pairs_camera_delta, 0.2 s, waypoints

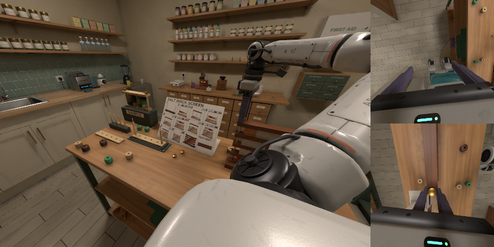R 255 -24 552, 0 88 48, -61 38 -69, 29. L -299 46 -13, 0 88 48, 45 -43 78, 128. Base. Head -63 29. Camera 526, 0 -88 -48

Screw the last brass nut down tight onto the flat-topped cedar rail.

R: position x=+1 y=-1 z=-1 rotation rx=+0.0 ry=+0.2 rz=+0.1 grip=+11 | L: position x=+0 y=+0 z=+0 | base forward=+0 left=+0 turn_left=+0.0
